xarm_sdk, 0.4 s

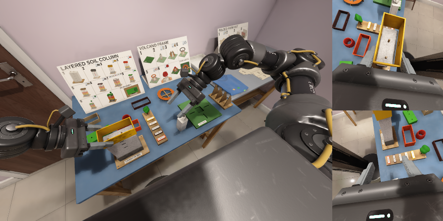R 377 -191 227, -5 71 -71, 100 7 1, 74. L 368 92 218, 6 -70 -71, -100 -8 0, 58. Base. Head -25 52. Camera 119 -31 596, 56 -26 -79, -42 -91 0
right.set_servo_cartesian([377.1, -191.2, 227.3, 179.5, -45.1, 94.6])
right.set_gripper_position(572)
left.set_servo_cartesian([367.6, 92.1, 218.4, 179.8, -45.0, -85.2])
left.set_gripper_position(450)
base.move(0.0, 0.0, 0.0)
head.move(-24.5, 51.9)

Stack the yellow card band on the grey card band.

right.set_servo_cartesian([377.1, -191.1, 227.3, 179.6, -45.1, 94.6])
left.set_servo_cartesian([368.3, 92.1, 159.6, 179.9, -45.0, -85.2])
left.set_gripper_position(427)
